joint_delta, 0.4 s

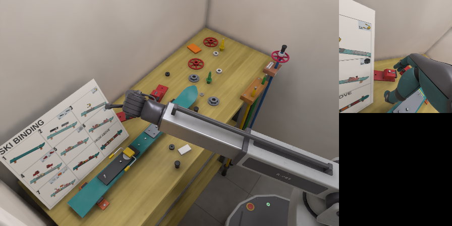R joints -2 101 244 -37 -77 76, 856 -79 154, 22 -2 -97, 33 -94 10, 68, tips 15 6 122, 24 89 123, 7 89 123, -8 31 78, -18 32 70. Torso joints 550. Base. Camera 456 515 1019, 21 -58 -79, -94 -35 0

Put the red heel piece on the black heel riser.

R559480508567609297501t500500500i500500500m500500500r500500499l500500500 B500500500
